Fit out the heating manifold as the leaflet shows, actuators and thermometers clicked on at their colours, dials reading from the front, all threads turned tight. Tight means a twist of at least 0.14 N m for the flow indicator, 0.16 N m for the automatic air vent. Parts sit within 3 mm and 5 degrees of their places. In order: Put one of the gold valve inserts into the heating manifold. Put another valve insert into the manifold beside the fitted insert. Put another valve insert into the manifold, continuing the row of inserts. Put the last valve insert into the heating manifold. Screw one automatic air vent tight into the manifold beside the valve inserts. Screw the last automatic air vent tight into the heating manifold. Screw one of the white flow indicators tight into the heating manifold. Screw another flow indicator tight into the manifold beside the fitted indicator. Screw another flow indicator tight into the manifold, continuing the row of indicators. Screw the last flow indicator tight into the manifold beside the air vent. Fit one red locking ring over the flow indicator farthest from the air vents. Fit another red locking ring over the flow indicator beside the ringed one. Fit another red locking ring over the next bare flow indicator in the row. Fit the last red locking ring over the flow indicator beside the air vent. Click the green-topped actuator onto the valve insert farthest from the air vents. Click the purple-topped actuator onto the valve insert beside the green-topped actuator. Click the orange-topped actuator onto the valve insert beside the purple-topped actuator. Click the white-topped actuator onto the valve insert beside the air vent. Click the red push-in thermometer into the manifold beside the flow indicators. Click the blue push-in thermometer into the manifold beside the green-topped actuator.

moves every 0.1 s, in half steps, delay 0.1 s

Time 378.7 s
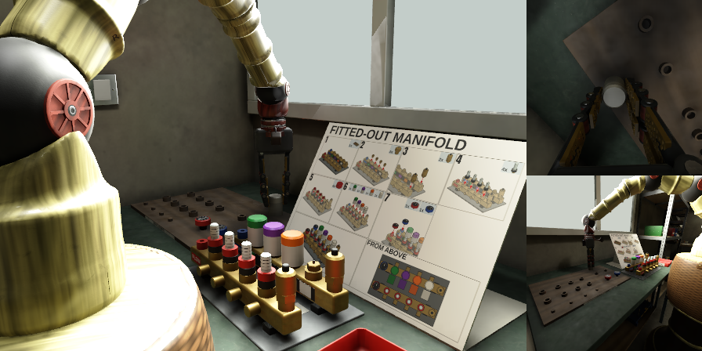C514 R504577520500600499400500492036e473453436

hold
hold
hold
hold
hold
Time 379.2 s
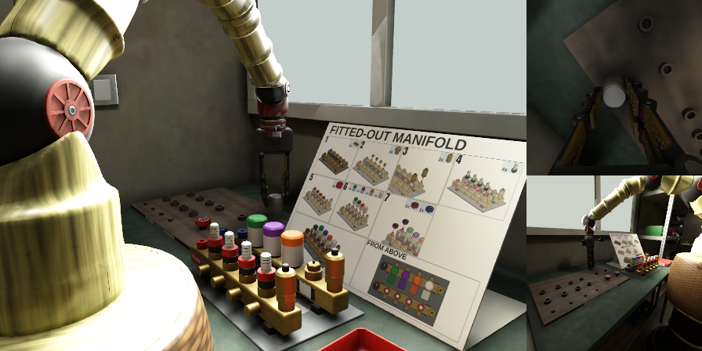C514 R504577520500600499400500492036e473453436

R499482496
R497466492
R491442477
R483428455
R473424425
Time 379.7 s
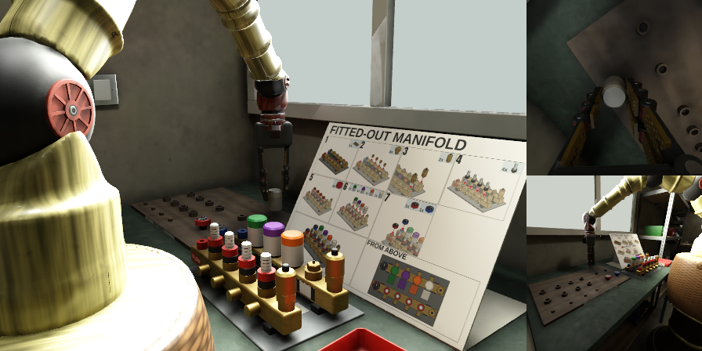C514 R503572519500600499400500492035e472448433

R467432400500502500500
R467444383
R473454377
R480464373
R487468371
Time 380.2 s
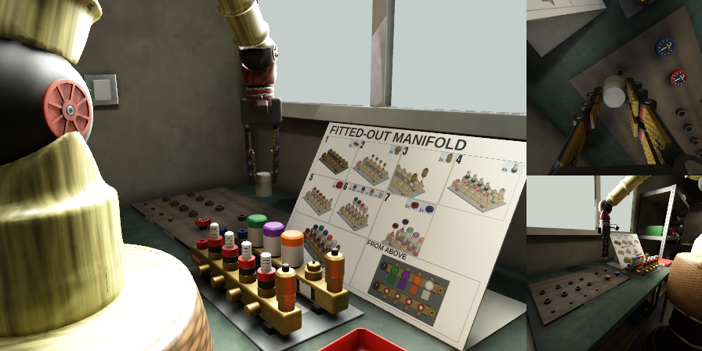C514 R496556493501600501400501492035e465426412

R494470370
R500470370497502500500
R508472370
R517472370
R527472371
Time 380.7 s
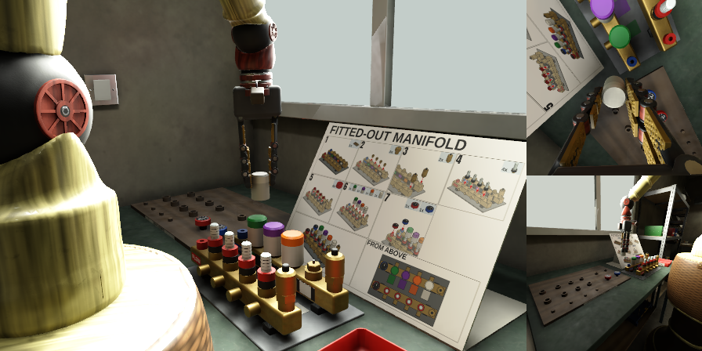C514 R495550463501600501400501493035e460411387

R534472373497502500500
R541476377
R548482378
R555494380
R558508388
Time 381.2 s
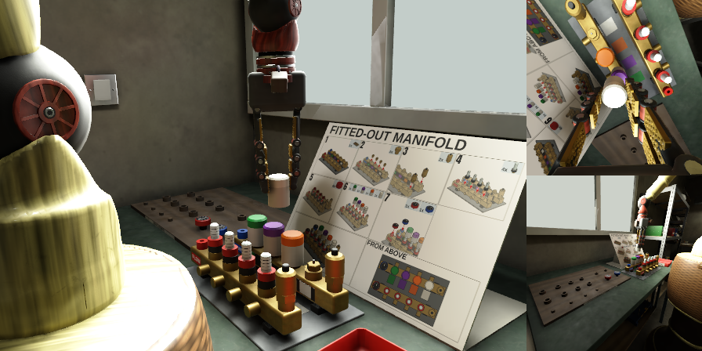C514 R505543428500600501400500494035e455405365

R549532411496502499500
R535550439
R520558469
R506552489
R500536497
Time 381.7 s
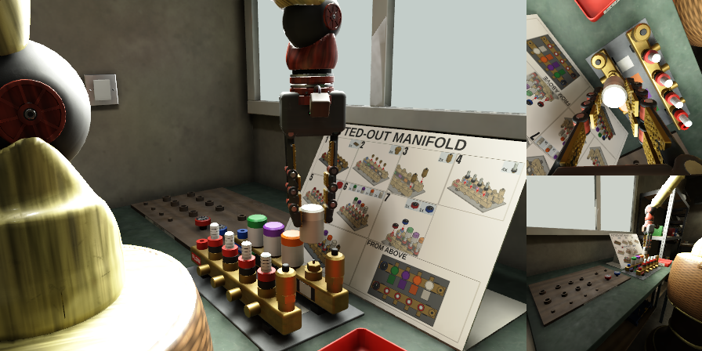C514 R515553408499600499400499495035e460406363

R499520496
R500506497
R499500496
hold
hold
